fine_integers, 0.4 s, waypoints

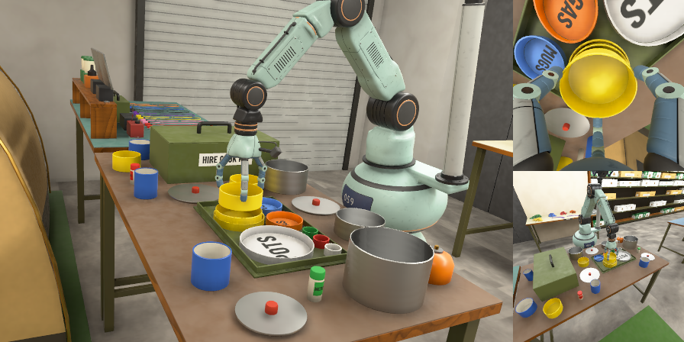R 484 30 104, -2 0 -100, 98 18 -2, 112, tips 0 -65 148, 56 30 148, -56 30 148. Base. Camera 976 1065 490, -44 -85 -28, -90 43 9
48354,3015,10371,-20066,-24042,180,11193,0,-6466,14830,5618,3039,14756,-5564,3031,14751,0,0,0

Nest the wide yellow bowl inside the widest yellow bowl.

48518,3082,7231,-20122,-24109,170,9703,0,-5600,14909,3907,2251,14818,-3860,2230,14806,-2,2,0
